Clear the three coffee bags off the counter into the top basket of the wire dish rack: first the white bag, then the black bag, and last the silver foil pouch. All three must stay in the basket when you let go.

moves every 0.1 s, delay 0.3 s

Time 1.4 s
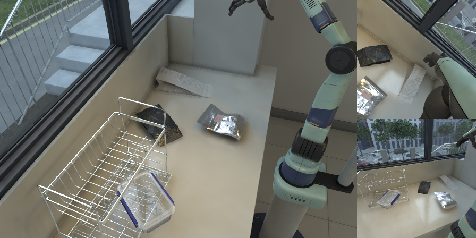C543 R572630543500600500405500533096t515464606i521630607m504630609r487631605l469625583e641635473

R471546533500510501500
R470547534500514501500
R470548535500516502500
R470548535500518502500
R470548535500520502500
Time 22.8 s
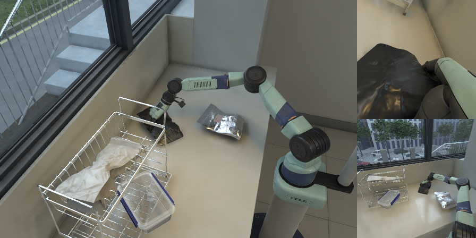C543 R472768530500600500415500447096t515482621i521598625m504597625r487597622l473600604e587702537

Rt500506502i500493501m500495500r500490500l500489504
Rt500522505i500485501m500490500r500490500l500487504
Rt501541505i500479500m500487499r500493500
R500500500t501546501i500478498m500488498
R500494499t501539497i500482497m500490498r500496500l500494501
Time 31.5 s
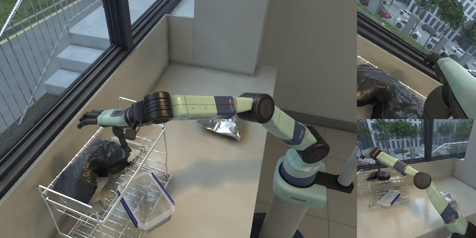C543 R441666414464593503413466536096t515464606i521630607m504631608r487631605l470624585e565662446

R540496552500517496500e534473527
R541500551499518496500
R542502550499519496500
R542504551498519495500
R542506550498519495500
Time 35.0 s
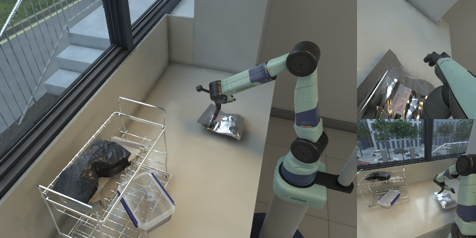C543 R551751538500600500548500588096t515464606i521630607m504631608r487631605l470624585e607639479

hold
R500512500
R500524500
R500535500
R500535500
R500533500
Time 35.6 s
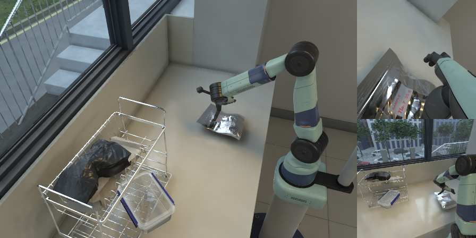C543 R551755538500600500548500588096t515464606i521630607m504631608r487631605l470624585e605640480

R500529500
R500519500
R500510500
R500502500
hold
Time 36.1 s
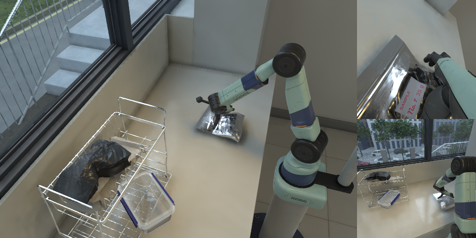C543 R551768538500600500548500588096t515464606i521630607m504631608r487631605l470624585e597644485

hold
Rt500502503i500496503m500497503r500497502l501497503
Rt500509508i500487510m500488510r500487510l502489511
Rt500512509i500487510m500488510l502489511
Rt500511508i500488509m500487509r500488509l501488510
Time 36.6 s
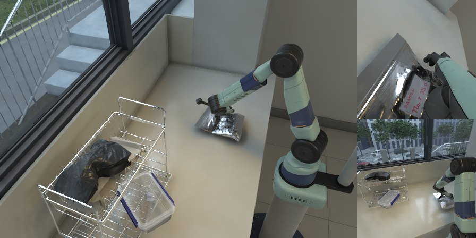C543 R551769538500600500548500588096t515464607i521629608m504630608r487631605l470623586e597645485

Rt500507505i500488508m500487508r500488508l500488508
Rt500505503i500488507m500487507r500488507l500485509
Rt500505503i500485506m500488505r500488505l500489506
Rt500506503i500485503m500487502r500488503l500494503
Rt500509505m500488501r500490501
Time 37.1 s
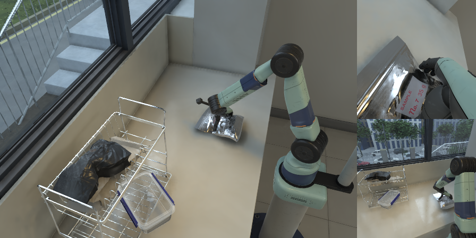C543 R551768538500600500548500588096t515477617i521609623m504609624r487610620l472601604e597644485

Rt500510505i500488500m500488500r500486501
Rt500514505i500493500m500494500r500488500l500508496
Rt500516504i500494501m500495500r500494500
Rm500496500r500495500
Rt500507502m500499500r500494500l500501499
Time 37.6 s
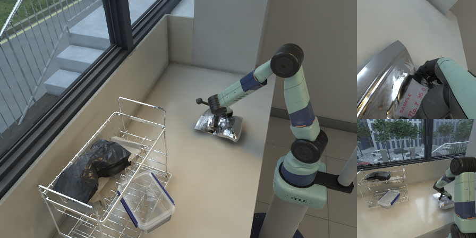C543 R551768538500600500548500588092t515487623i521593625m504594625r487594621l472602604e597644485

Rt500520503i500488500m500495500r500492500l500499501
Rt501536501i500480499m500492499l500498501
Rt501545498i500477498m500489499l499497502
R499494500t502538494i500480497m500490499r500493500l499500500
R498486498t501524493i500484497m500489499r500488500l500501499
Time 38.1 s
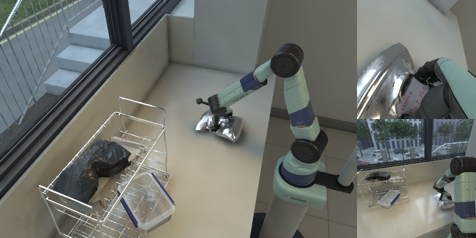C543 R551768538500600500548500588067t516504626i520584626m504588625r487590621l473603603e597644485

R495473494500499500500t501516493i500481497m500482499r500477500l500499501
R492462490500498500500t499501498i500489499m500487500r500479500l500498501
R487452484500496500500t498495501i500495500r500484500
R482446478500493500500t498494502i500498501m500497501r500489500l500501499
R479443473500491500500t498496501i500500501m500499501l500505497
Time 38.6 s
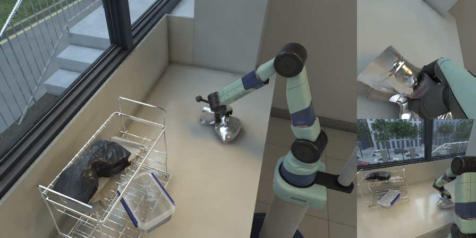C543 R550761536500600500547500588014t518535621i520561623m504567624r487571622l472600604e601642481

R478444471500489500500t499498501r500494499l500506497
R482457477500491500500t499499500m500499500r500494499l500505497
R490477487t499500500
R497493496
Rt499501500i501500501l500501499
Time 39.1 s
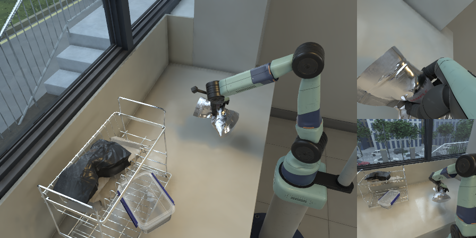C543 R541737526500600501535499594024t516524624i520561625m504564625r487562623l472605601e612637471

hold
Rt499501500
R500500500
hold
hold
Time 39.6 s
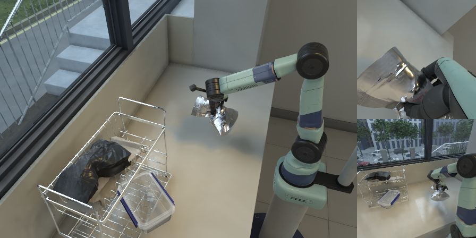C543 R541736525500600500534500594026t516522625i521561626m504564625r487560623l472607600e612636471

R491481489500495500500
R483463478500490500500
R475448468500486500500
R474447467500485500500
R474447466500484500500
R474447466500484500500
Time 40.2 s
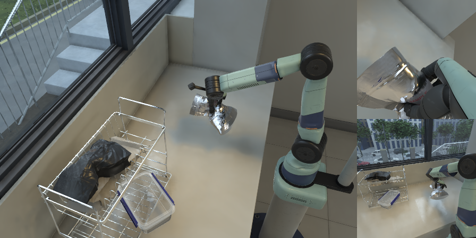C543 R535723518500600501523499597026t516521625i521561626m504564625r487560623l472607600e616635468

R473447466500483499500
R473447465500482500500
R473448465500481500500
R474448465500481500500
R473448465500481500500
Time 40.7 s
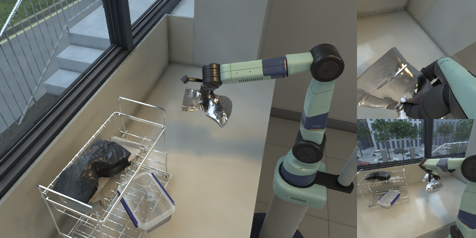C543 R524702504500600501500499600027t516521625i521562626m504564625r487560623l472607600e620634464

R473448465500481500500e492501505
R472449465500480500500
R471451465500480500500
R469453464500480501500
R466456462500480501500
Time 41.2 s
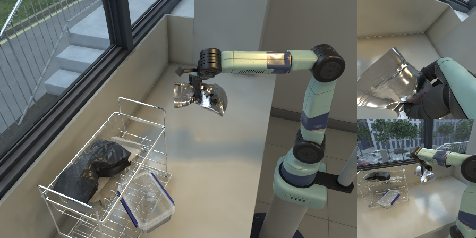C543 R512680489500600501471499596027t516521625i521562626m504564625r487560623l472607600e618635464

R463460460500480501500
R460464459501480501500
R457470458501480502500
R455474457501481503500
R454478456500481506500
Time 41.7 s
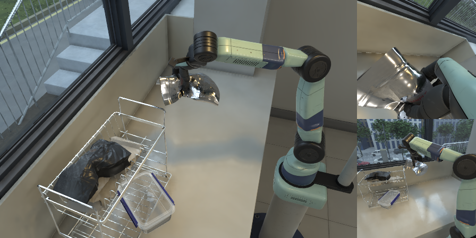C543 R496660473499600502444498583027t516521625i521562626m504564625r487560623l472607600e605638467

R453480456500481509500
R454482458500482513500
R453485458501482515500
R453489458501483516500
R450493457501483515500
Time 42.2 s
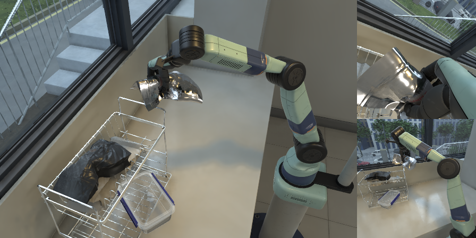C543 R475650454489599501423491563026t516521625i521562626m504564625r487560623l472607600e586645462

R449500458501484513500
R448508460501485510500
R451523466502486506500
R456537474502487503500
R467551485503487500500e484514512
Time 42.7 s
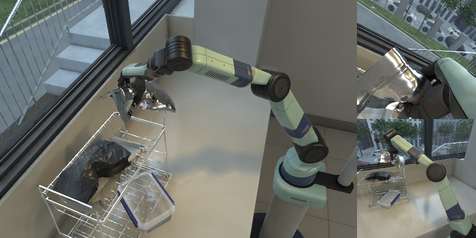C543 R453648436470595498413473542026t516521625i521562626m504564625r487560623l472607600e572654455

R476559494504488497500
R485561500504490492500
R491559502504491487500
R494553503503494484500
R496547503503496484500
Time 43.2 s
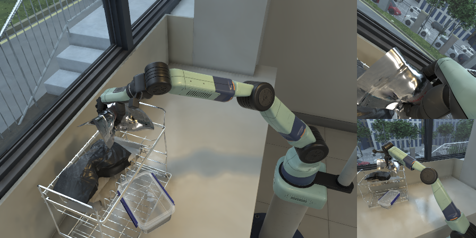C543 R438669429472596498406473523026t516521625i521562626m504564625r487560623l472607600e564662457

R498539501503498487500
R499532501502500490500
R499524500501500493500
R499519500501500495500
R500511500
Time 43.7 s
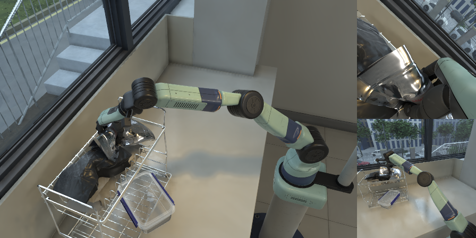C543 R438690431494600500402494517026t516521625i521561626m504564625r487560623l472607600e556672455

R500506500
hold
hold
R501501499t499500500i500502500m500502501r501500500
Rt499490502i500516503m500515503r500514502l500499501
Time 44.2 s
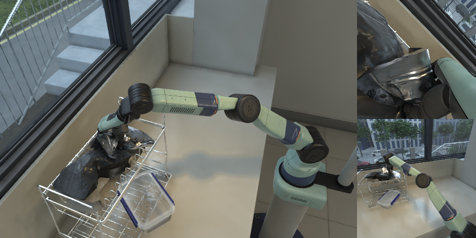C543 R438693431497600501401497517026t516521625i521561626m504564625r487559622l472607600e554674454

R502500499t499476500i500530502m500528502r500530502l500498502
R502500499t500472499i500539499m500531501r501535500
Rt500475496i500533495r501531497l500497502
Rt500480495i500524493m500515497r500518497
Rt500487496i500514495m500508498r500509498
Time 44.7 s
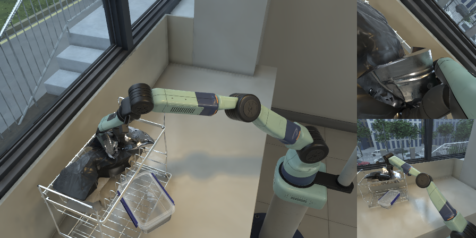C543 R438693430497600501401497517080t515499626i521594627m504594628r488592624l472605602e555673454

Rt500492497i500501500
Rt500507502i500493502m500498500r500495500l500496502
Rt500519505i500487504m500494500
R503492499500500501500t500513504i500495502m500500499r500501498l500501499
R506480498t499489496i500513494m500514494r500514494l500511493
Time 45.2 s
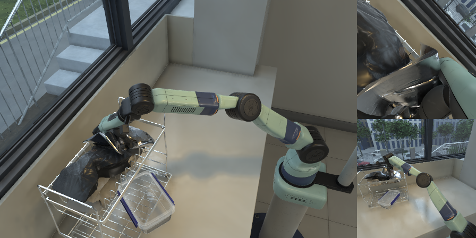C543 R438693430497600501401497517096t515483621i521608623m504603625r488604622l472603603e555673454

R511465496499500503500t500471485i500523487m500526487r500526487l498523482
R515455494499500504500t500471483i500522485m500526484
R520450493499500505500t498483488i500515488
R524450491499500505500t500493493i500509492r500508493l499504495
R528453489t500498496l499504495
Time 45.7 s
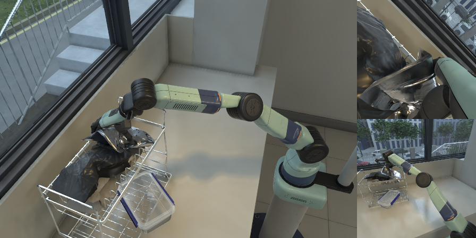C543 R441684429494600500402494517096t515471614i521621615m504623614r488623611l470619590e557670453

R533456488t501499498
R538462485500500499500e519481498
R542467484500500497500
R545475481501500495500
R547480479501500494500
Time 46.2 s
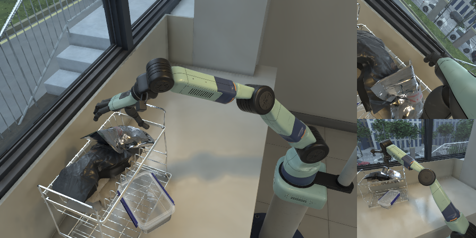C543 R456662423490600500402490517096t515464606i521630607m504631608r487631604l469624584e566660452

R549486477501500495500
R550489477
R549493479
R544496481
R532498487
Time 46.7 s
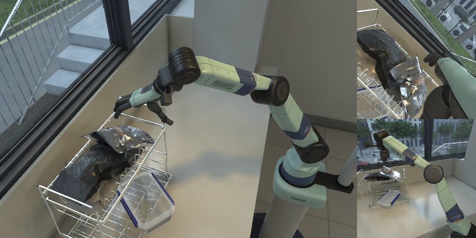C543 R474655415496600501402496517096t515464606i521630607m504631608r487631604l469624584e578650453

R517499493
R505500498500500499500
hold
hold
hold
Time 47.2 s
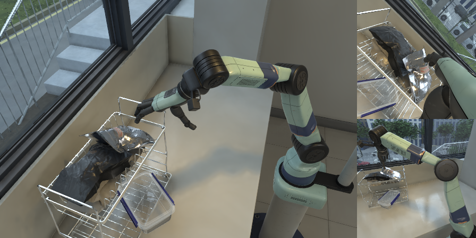C543 R487653409496600501402496517096t515464606i521630607m504631608r487631604l469624584e589644455

hold
hold
hold
hold
hold
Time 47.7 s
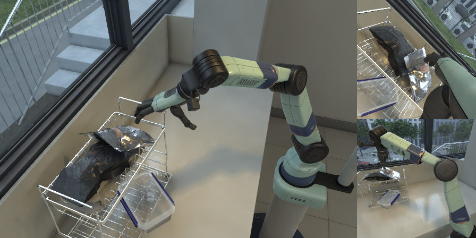C543 R487653409497600501402497517096t515464606i521630607m504631608r487631604l469624584e588644455

hold
hold
hold
hold
hold
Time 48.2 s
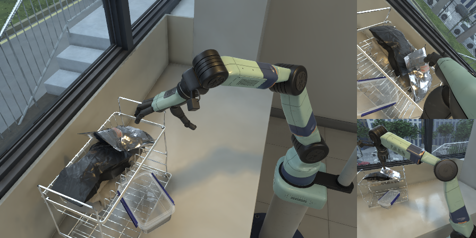C543 R487653409497600501402497517096t515464606i521630607m504631608r487631604l469624584e588644455

hold
